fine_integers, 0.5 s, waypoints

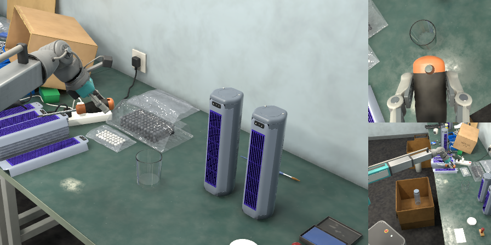R 867 -394 297, 25 -57 -79, -96 -27 -10, 32. Camera -524 -591 990, 88 -1 -47, 1 -100 4
86687,-39360,29687,21336,-16674,8225,3154

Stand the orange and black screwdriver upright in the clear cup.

86706,-39342,29561,21298,-16632,8247,3035
